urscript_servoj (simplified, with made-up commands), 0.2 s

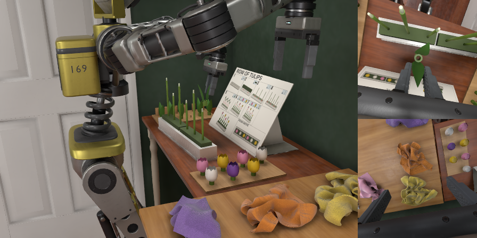R joints 120 65 -100 87 -77 112 -157, 418 -400 393, -8 0 -100, 0 100 0, 110. L joints 95 35 -99 94 -74 89 -118, 419 137 222, -24 -2 -97, -7 100 0, 23. Torso joints 448. Base. Camera -81 -1122 546, 27 91 -31, 96 -29 -4
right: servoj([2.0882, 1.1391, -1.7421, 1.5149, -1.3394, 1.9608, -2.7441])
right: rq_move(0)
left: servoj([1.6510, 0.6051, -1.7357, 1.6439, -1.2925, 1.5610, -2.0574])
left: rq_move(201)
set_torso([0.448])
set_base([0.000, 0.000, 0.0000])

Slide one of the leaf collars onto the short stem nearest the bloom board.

right: servoj([2.0900, 1.1385, -1.7414, 1.5133, -1.3385, 1.9628, -2.7446])
left: servoj([1.6821, 0.5031, -1.7300, 1.6589, -1.2652, 1.5722, -2.0995])
left: rq_move(255)
set_torso([0.447])
